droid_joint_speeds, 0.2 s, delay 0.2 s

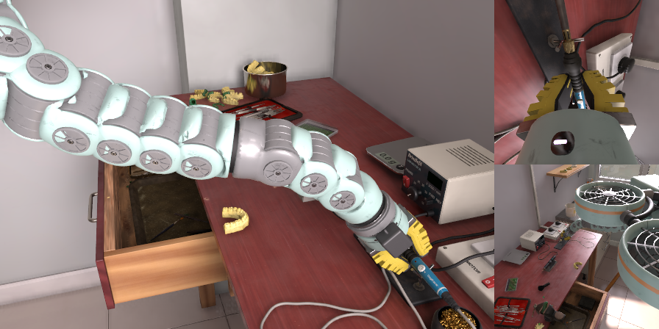R joints 3 18 -18 5 -10 -14 70, 727 295 49, 46 45 -77, 53 56 64, 12. Torso joints 743. Camera 819 -273 497, -48 73 -48, 84 53 -3

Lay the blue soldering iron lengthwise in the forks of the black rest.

[0.00, 0.00, 0.00, 0.00, 0.00, 0.00, 0.00, 0.64, 0.000]
